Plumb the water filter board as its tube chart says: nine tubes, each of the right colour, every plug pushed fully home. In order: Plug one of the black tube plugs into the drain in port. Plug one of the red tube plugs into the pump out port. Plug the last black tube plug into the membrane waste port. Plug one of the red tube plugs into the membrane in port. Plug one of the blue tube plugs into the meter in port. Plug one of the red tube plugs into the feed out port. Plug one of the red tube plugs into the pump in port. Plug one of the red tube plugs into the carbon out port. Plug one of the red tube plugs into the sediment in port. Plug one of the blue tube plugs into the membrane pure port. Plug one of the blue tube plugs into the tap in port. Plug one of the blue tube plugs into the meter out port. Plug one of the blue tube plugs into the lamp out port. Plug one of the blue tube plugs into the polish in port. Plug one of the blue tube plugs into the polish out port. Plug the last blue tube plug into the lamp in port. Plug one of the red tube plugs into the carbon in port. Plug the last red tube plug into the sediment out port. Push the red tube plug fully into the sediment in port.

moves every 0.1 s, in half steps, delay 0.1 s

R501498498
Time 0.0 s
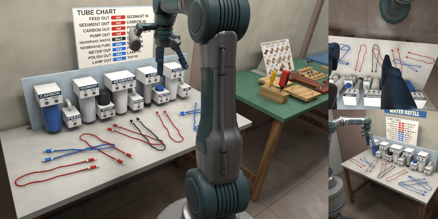C529 R500588482500600500407500462090e528518391

B503499500
B511496500
B521491500
B533486499
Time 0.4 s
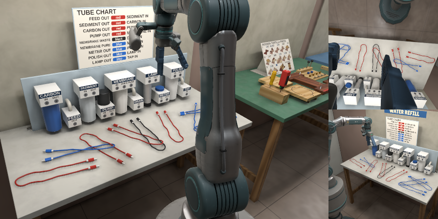C529 R500587484500600501407500462090e528518393

B543483499
B551480499
R499498498 B557477500
B563474499
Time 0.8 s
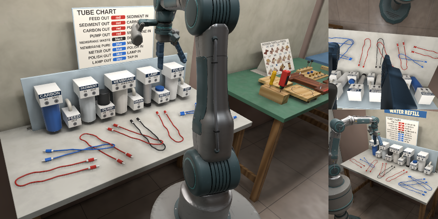C529 R500588504500600500407500462090e528518410

B566473499
B566473499
B565474499
B562475499
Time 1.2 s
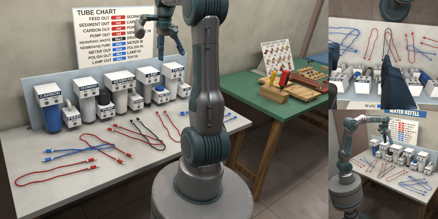C529 R501588529500600500407500462090e528518438

B556477499
B549480499
B540484500
B530488500
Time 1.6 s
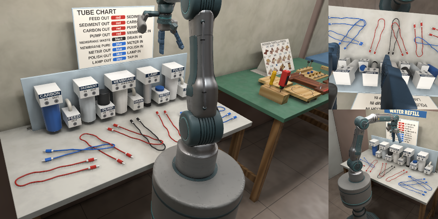C529 R502588554500600500407500463090e528518463

B519492500
hold
hold
hold
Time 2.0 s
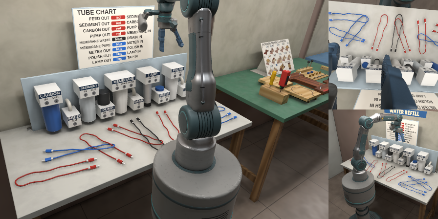C529 R502588564500600500407500463090e529518472

hold
hold
hold
hold
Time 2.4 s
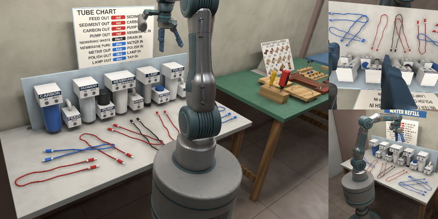C529 R501588563500600500407500463090e528518472

R499500498500500500460
R491518498501500502460
R482542501502498506460
R471570501501496510463
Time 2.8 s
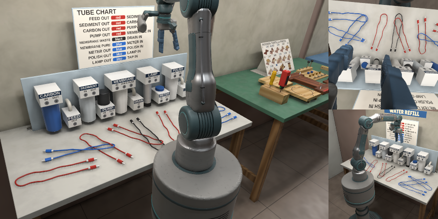C529 R500590563499600500407500463056e528518473

R463590502501494512500
R455604504502494514500
R453608504502494514500
R455610504502494516500
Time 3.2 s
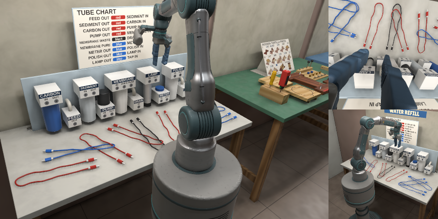C529 R493607564492600500409493459036e527520476

R455610504502494516500
R453608504502494516500
R453608504502494516500
R453608504502494516500
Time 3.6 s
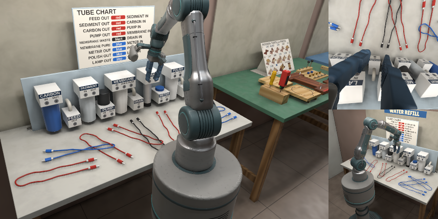C529 R484629565482598500412484455032e523524485

R455608504502496516500
R455606504502496516500
R457600503502496516500
R466580503501496512500
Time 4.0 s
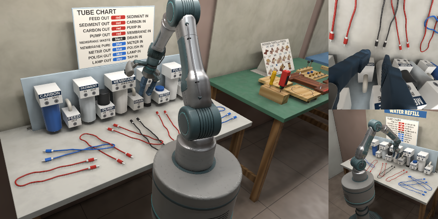C529 R473655566471596499416474452032e518531497

R478556502500498508500
R489526499
hold
R499496498
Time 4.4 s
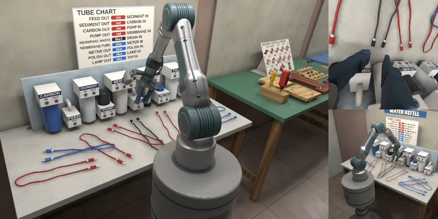C529 R469665567466594498418470451032e515537504

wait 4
R501496498
hold
hold
hold
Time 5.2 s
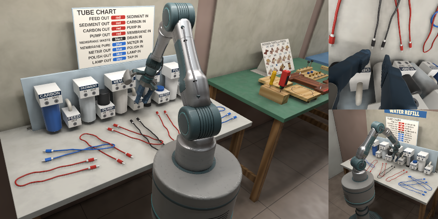C529 R469665567466594498418470451032e515537504

R499500498
R499512498e499518502
R499530498e499536502
R501548496e499550504
R501554498e498554509
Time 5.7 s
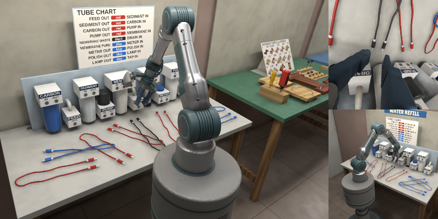C529 R469669567466594498418470451032e515540504

R501552498e498552507
R500544500e499548504
R499538498e499546502
R501536498e500544500
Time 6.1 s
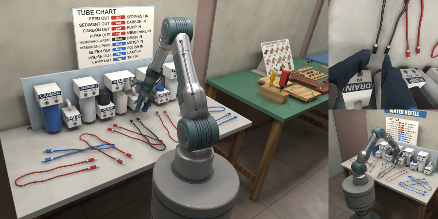C529 R469680567466594498418470451032e515550505

R501530498e501542496
R501516498e501526498
hold
hold
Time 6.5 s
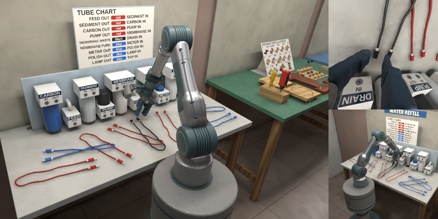C529 R469685567466594499418470451032e515557504

hold
hold
R500498500
R502508499502500499485
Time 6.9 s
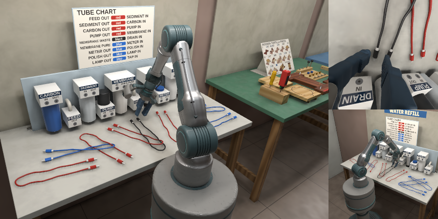C529 R469685567466594499418470451032e515557504

R504528501502502499500
R505540503
R505536503
R502524499
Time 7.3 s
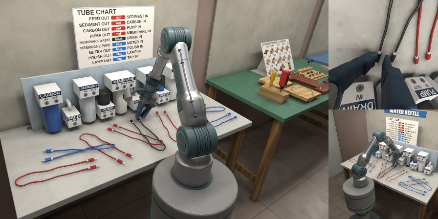C529 R470690567466594499418470451017e514559507

R501518498
R499518498
R501516498
R499510498
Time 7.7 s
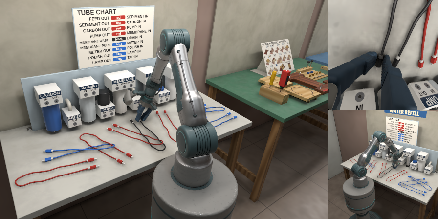C529 R470695567466594499418470451017e514562509

hold
hold
R501504498500500500492
hold
hold
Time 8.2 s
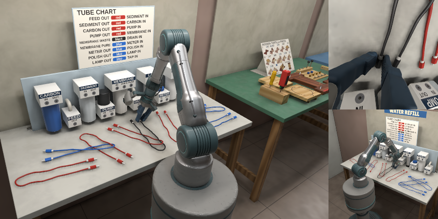C529 R470695567466594499418470451017e513562510

hold
hold
hold
R501480496
R504454493
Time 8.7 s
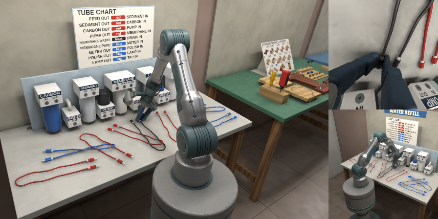C529 R470695567466594499418470451012e513562510

R513416480503502497500
R526396464505502495500
R535386451504502493500
R539388446504502491500
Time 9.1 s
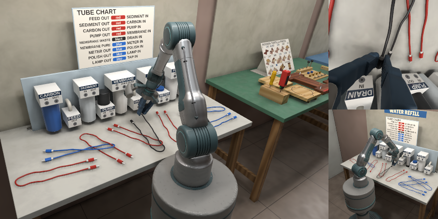C529 R473679563468595503417473451012e517553499

R543390443504502491500
R542390441506502490500
R544392439506502490500
R544392439505502488500
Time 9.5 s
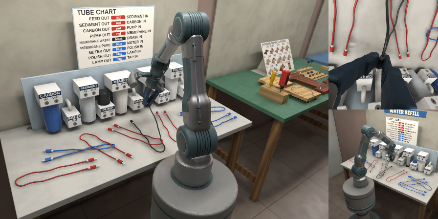C529 R482657552474596508414480452012e525541477

R546394438505502488500
R546394440505502488500
R546394440505502488500
R547402444506500484500
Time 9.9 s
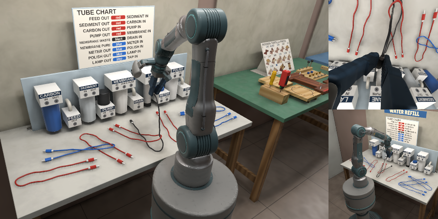C529 R491636540481597513413489453012e533534453

R543436460509498479500
R535478482512496474500
R516534514512492474500
R500574537510492477500
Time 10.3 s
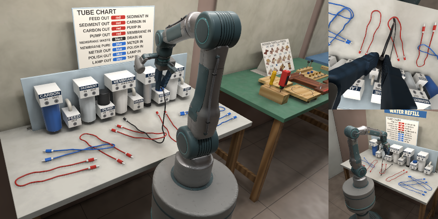C529 R499626534495598520413505451012e539534438

R489602551507492481500
R482608557508492483500
R480610557508492485500
R480610557509492487490
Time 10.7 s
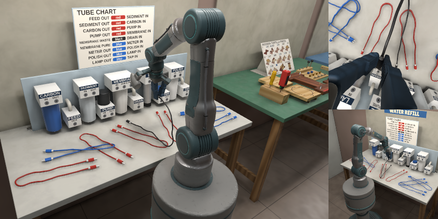C529 R496646545507597525418520447012e531535454

R478608558510492489500
R477606560510492489500
R471604564508494490500
R465598569506494492500
